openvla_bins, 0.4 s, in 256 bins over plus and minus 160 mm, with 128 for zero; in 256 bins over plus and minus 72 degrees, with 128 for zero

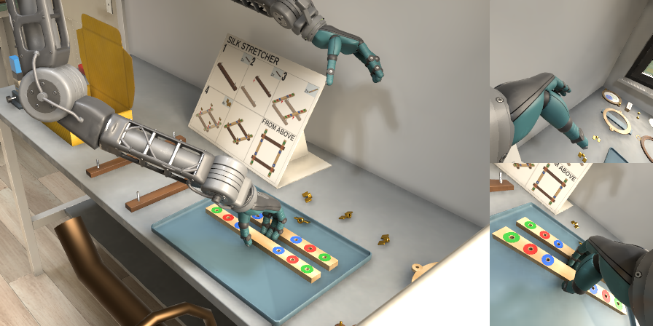R 27 157 1264, 0 86 51, 73 -35 59, 36, tips 15 21 124, 21 72 126, 4 72 125, -12 73 122. L 244 -192 1300, 18 95 -25, -98 14 -16, 96, tips 15 12 123, 21 -106 124, 4 -106 125, -13 -107 122. Base. Camera 1599, 0 -86 -51

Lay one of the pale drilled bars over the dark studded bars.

128 128 128 128 128 128 64 128 133 128 128 123 128 128 124 128 128 123 128 128 128 128 128 128 128 255 128 128 128 128 128 128 128 128 128 128 128 128 128 128 128
